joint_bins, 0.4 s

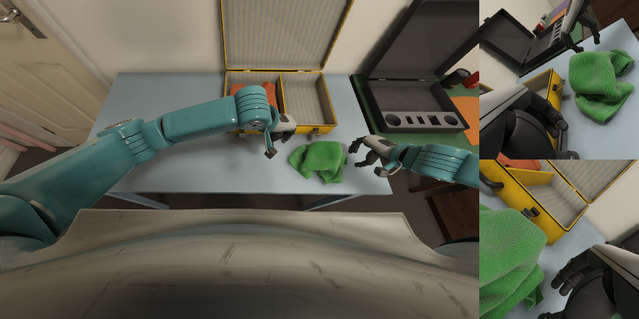R joints 34 92 -70 124 20 -32 72, 370 -405 46, 0 -1 -100, 100 4 0, 36, tips 15 21 125, 21 72 126, 4 73 125. L joints 59 7 -74 103 37 -73 27, 393 -118 108, 0 0 -100, -52 85 0, 30, tips 15 -24 124, 22 -69 126, 4 -69 125. Torso joints 302. Base. Head 1 66. Camera 130 1 554, 41 0 -91, 1 -100 0

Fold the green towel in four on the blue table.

125 115 125 131 107 97 164 98 128 128 128 128 128 128 128 128 128 128 128 128 128 128 128 128 79 128 128 128 128 128 128 128 128 128 128 128 128 128 128 128
